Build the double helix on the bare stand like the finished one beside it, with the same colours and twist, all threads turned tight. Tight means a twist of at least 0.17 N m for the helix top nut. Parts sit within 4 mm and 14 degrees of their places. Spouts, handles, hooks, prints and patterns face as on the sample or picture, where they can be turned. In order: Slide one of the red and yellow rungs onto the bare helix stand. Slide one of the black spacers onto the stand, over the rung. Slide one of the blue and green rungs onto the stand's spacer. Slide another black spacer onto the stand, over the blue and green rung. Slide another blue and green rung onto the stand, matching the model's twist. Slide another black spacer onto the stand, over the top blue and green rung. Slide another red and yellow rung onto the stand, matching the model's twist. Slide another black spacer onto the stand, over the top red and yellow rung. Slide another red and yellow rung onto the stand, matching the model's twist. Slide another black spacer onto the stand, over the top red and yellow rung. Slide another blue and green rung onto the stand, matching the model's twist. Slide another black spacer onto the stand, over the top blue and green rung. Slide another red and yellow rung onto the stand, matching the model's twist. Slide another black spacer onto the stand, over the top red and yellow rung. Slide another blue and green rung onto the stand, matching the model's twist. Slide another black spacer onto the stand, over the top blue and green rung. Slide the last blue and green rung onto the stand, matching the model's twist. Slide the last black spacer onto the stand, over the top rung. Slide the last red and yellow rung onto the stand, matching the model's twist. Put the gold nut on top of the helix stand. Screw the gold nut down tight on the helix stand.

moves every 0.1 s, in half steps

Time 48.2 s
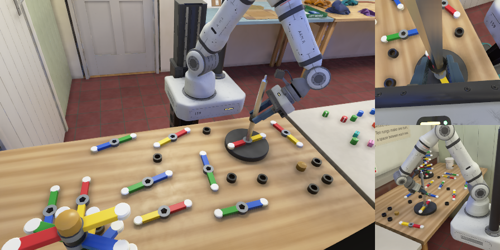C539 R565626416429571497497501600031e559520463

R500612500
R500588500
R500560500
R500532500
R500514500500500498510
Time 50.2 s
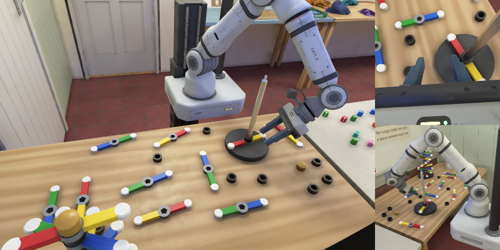C539 R570629395433574500499500600047e563527450

R401510436498496500500
R393514450
R390514458498494502500
R386516467500492502500
R386518471498492502500
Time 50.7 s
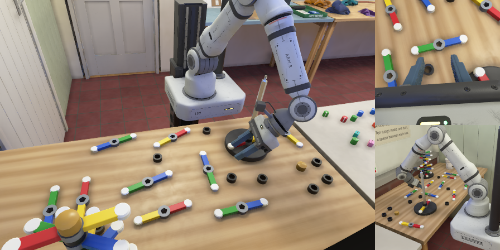C539 R543632382432573497496501600047e551526444

R385518473499494504500
R385518475499494504500
R385520477
R385522477500496502500
R385522477500496502500
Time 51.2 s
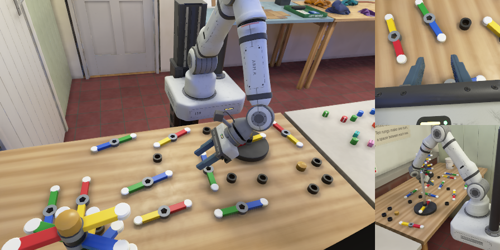C539 R513637375431572494491501600047e538527439

R387524477
R387524477498498502500
R389524477
R406520480
R427516485
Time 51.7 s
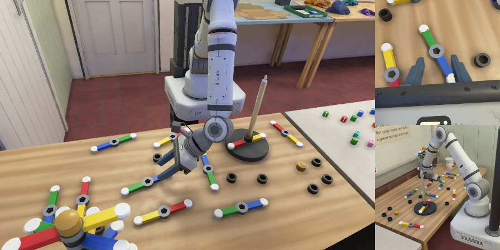C539 R484643369430571492490501600047e525530432

R460508492
R486504498
R500498500
hold
hold
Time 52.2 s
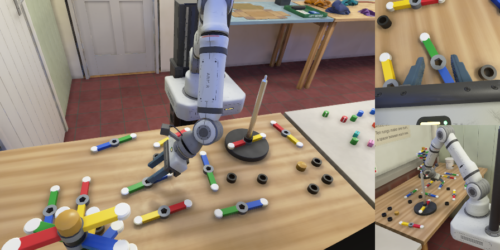C539 R479644368430571492490501599047e522531431

R500500500
R496514499
R488536498
R484550499
R484546499
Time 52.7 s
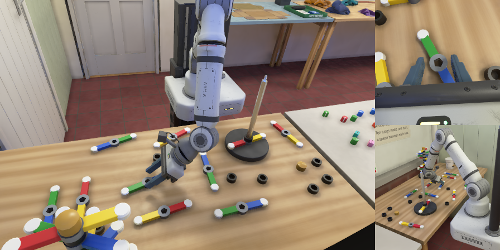C539 R477651367430571492490501599047e521535427

R488530500500500500485
R494516499
hold
R500502500
hold
hold
R500500500500500500497
R500500500500500500497
R500500500500500500497
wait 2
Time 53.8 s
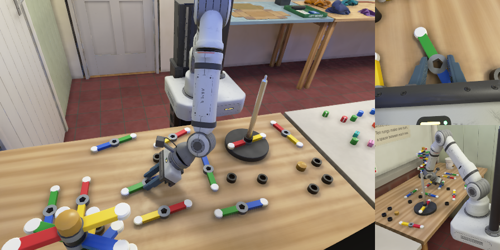C539 R476655367430571492490501599035e520538424

R505472505500498500495
R514444510500496500500
R532420523500490498500
R548414535500486498500
R559410543500482498500
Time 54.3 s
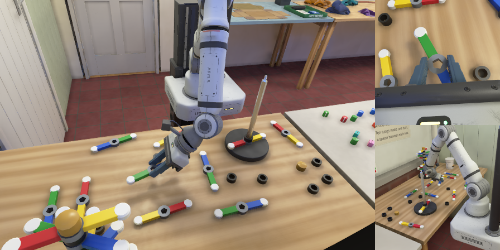C539 R482640371431571487483501599034e523527437

R564414547502482498500
R566416548502482498500
R568418548501484496500
R570420548501484496500
R572422547502484498500
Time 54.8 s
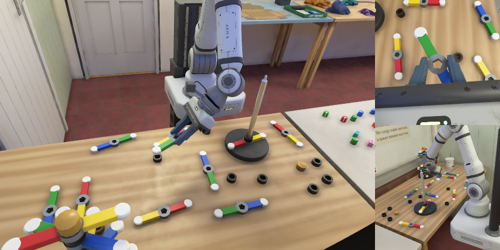C539 R499619384436573477468502595034e528512464

R574424547502484498500
R576424547503484495500
R576424549503486495500
R578426549502488498500
R580430548502488498500
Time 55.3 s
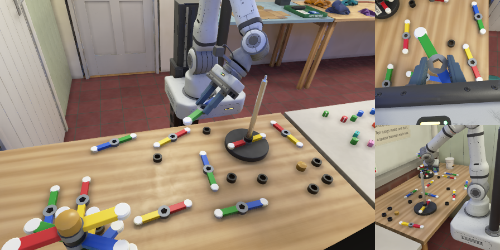C539 R519599397441575469455501589034e527507489

R582430546504488497500
R584432546504490497500
R588434545502490498500
R592438544502490498500
R594442542500492500500
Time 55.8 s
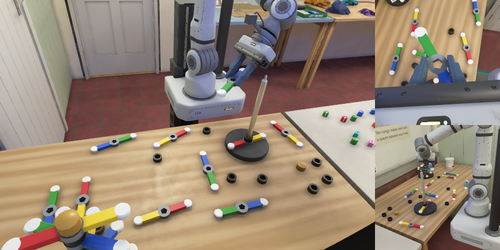C539 R541582410446576465446501584034e521506500

R601452537498492502500
R604468530497490505500
R592490516495490509500
R571508503493494509500
R542512496495496507500
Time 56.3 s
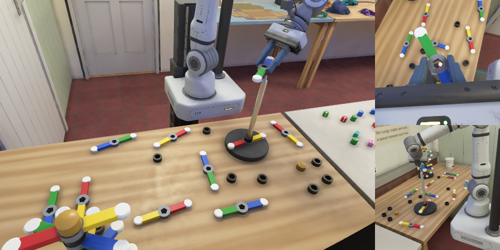C539 R564576416445572458440501580034e527506495

hold
hold
hold
R498506498
R493514497
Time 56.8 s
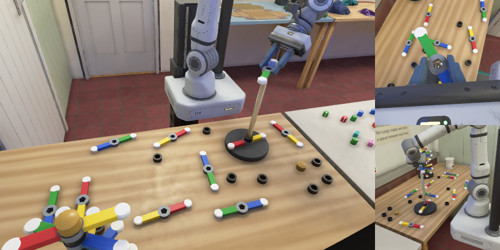C539 R566577416444571456439501579034e528507494

R493520497
R498526498
R500528500
R500532500
R500546500
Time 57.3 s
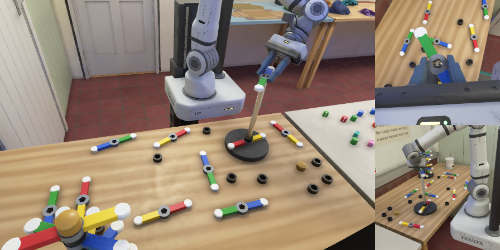C539 R565584415444571456439501579035e530507492

R500564500
R500582500
R500598500
R500608500
R500608500
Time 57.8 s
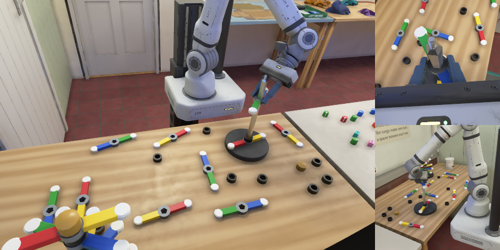C539 R565606415444571456439501579035e540508485

R500608500
R500608500
R500608500
R498604500
R498584500
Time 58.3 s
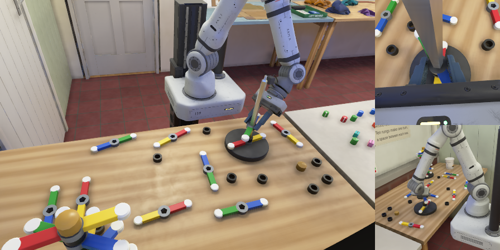C539 R565634415444571456439501579035e557516471

R500558500
R498532500
R498514500500500500510
R500504500500500500508
hold
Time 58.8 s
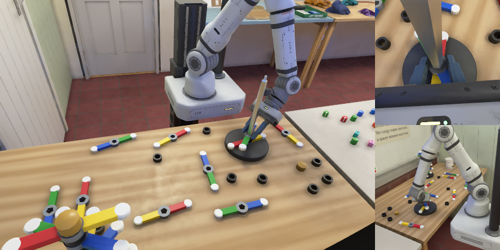C539 R565642415444571456439501579035e563520467

hold
hold
hold
R516478512500500500504
R536460523
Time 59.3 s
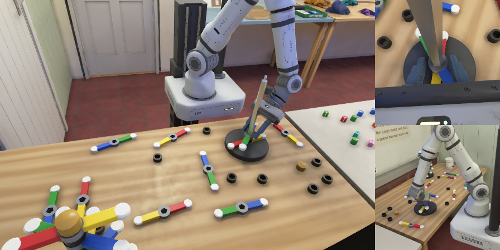C539 R567640416444571457439501579044e563519468

R567450526500502500500
R590456518
R607474498500504500500
R611496483500504500500
R610512467500504500500
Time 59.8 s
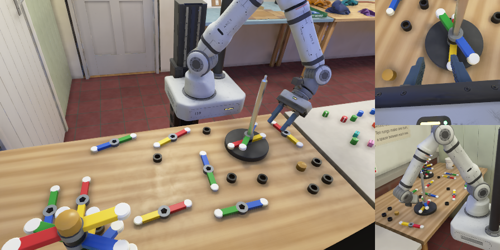C539 R592633417443571458441501581047e570521472

R607522459
R604526451500502500500
R601528446
R596532441
R592534441
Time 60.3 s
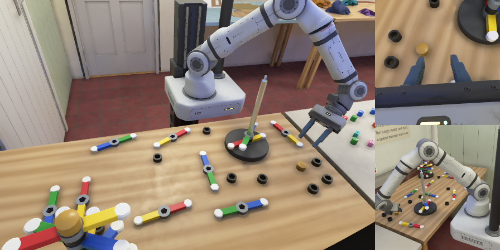C539 R616639405442571459443500582047e588538463

R579532449
R561526460500500498500
R533514477
hold
hold
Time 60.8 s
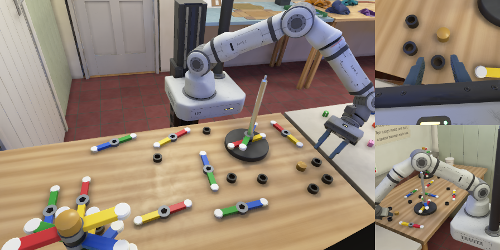C539 R629644397442571460443500582047e596551457

hold
R493522495
R486546490
R486552488
R489540492500500500482
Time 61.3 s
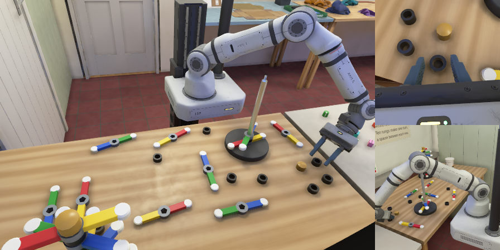C539 R627652395442571459443501582047e598554455

R493522497
R496510499
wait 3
R500502500500500500496
hold
hold
R496474501500500500505
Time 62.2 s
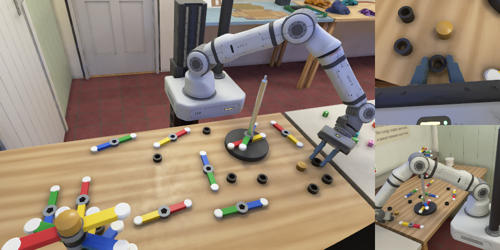C539 R627654395442571459443501582031e598555454

R492446503500502500500
R479416511500504498500
R466406517500506498500
R457400523500508500500
R451402526502510502500
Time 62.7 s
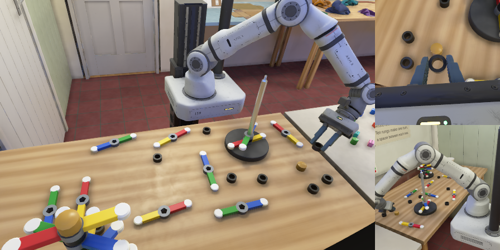C539 R620634398442572461446502584031e589540459

R447404526502512500500
R443406527500512500500
R440406530500514502500
R440408532500514502500
R438410530498516502500
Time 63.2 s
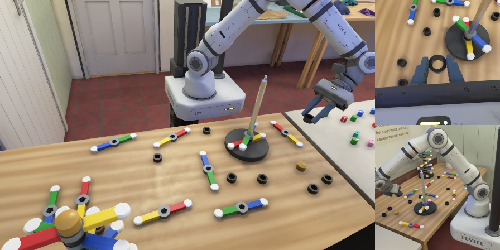C539 R605610405438572469456501590031e572525467

R436412530498516502500
R434414531501516504500
R432416531501518504500
R428418529499518504500
R425420528498516502500
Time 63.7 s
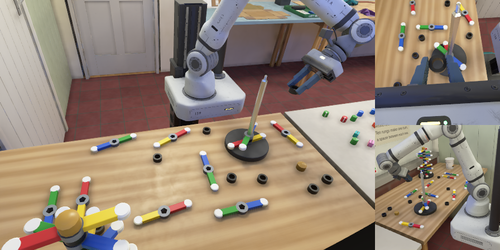C539 R588588413433570477469501595031e556514475

R417430523500514502500
R412442518500512500500
R418466507502506500500
R435488496502500498500
R463500494
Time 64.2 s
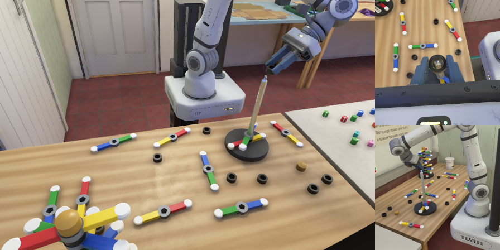C539 R567576417432571483476501597031e540509483

hold
R500500500
hold
hold
R500504498
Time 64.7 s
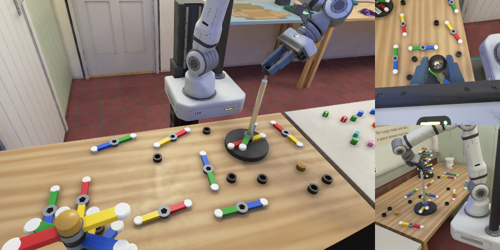C539 R565576416432571483476501597031e538508484

R498512498
R498520498
R498526498
R500528500
R500532500
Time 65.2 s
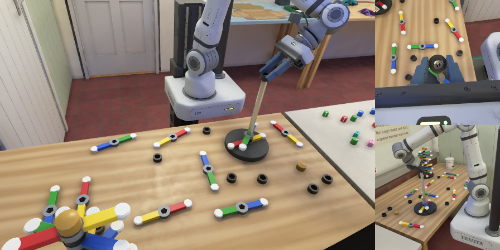C539 R565583416432571483476501597031e540509483

R500544500
R500562500
R500580500
R500592500
R500600500
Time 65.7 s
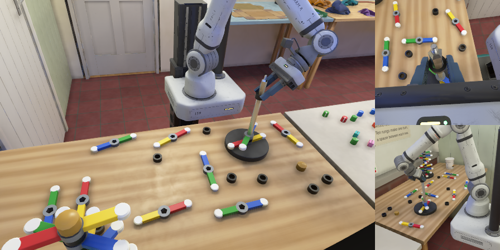C539 R565602415432571483476501597031e545511478

R502600500
R502600500
R500600500
R500600500
R500596500
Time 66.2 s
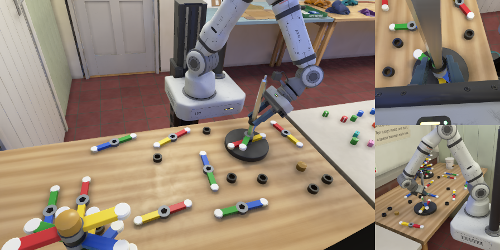C539 R565628415432571483476501597031e558517467

R500578502
R500556500
R500532500
R500514500500500500510
R500504500500500500508
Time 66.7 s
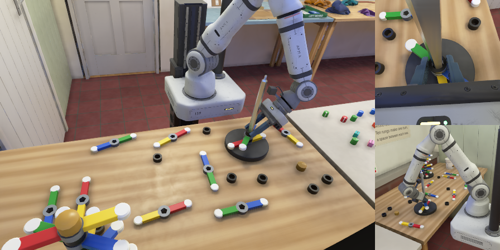C539 R565639415432571483476501597031e565523461

hold
R500500500
hold
hold
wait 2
R519480505500500500492
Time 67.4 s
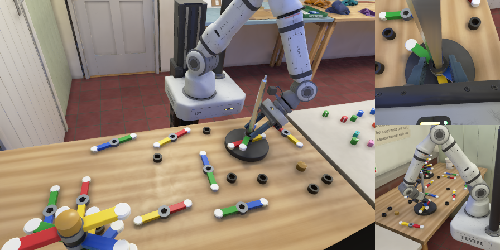C539 R565639415432571483476501597039e565523461

R543460505500502498500
R567452488501504494500
R575460462502506488500
R557482426503504483500
R529500398505500481500
